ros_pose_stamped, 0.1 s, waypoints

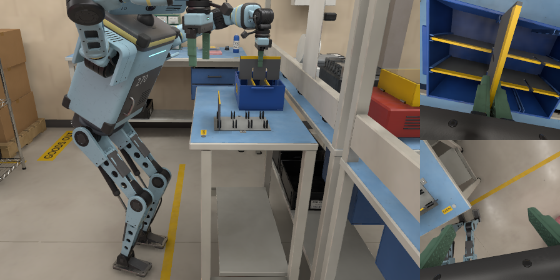R 484 -399 1177, 1 0 -100, 0 -100 0, 110. L 559 262 1045, 0 -1 -100, -29 96 -1, 3. Base. Camera 793 -1332 1348, -26 88 -40, 96 29 1
right_pose: {position: {x: 0.4838, y: -0.3985, z: 1.1767}, orientation: {x: 1.000, y: 0.001, z: 0.004, w: 0.002}}
right_gripper: {position: 0.1100}
left_pose: {position: {x: 0.5587, y: 0.2623, z: 1.0448}, orientation: {x: 0.144, y: -0.990, z: 0.004, w: 0.003}}
left_gripper: {position: 0.0033}
base: {forward: 0.0000, left: 0.0000, turn_left: 0.000}

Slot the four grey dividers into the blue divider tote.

right_pose: {position: {x: 0.4833, y: -0.3978, z: 1.1762}, orientation: {x: 1.000, y: 0.001, z: 0.006, w: -0.005}}
right_gripper: {position: 0.1091}
left_pose: {position: {x: 0.5588, y: 0.2624, z: 1.0282}, orientation: {x: 0.143, y: -0.990, z: 0.003, w: 0.002}}
left_gripper: {position: 0.0000}
base: {forward: -0.0001, left: -0.0001, turn_left: 0.001}
